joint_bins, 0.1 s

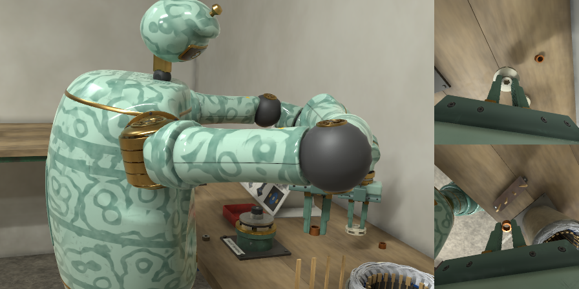R joints 109 45 -92 127 136 -109 42, 367 -159 1068, 0 0 -100, 97 -25 0, 19. L joints 98 28 -109 64 -107 87 -100, 600 234 931, 1 1 -100, 94 -33 1, 21. Torso joints 341. Base. Camera 93 -1068 1412, 8 98 -20, 100 -8 5

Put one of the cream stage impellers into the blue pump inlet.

128 128 128 128 128 128 128 0 136 134 129 149 126 132 142 35 128 128 128 128
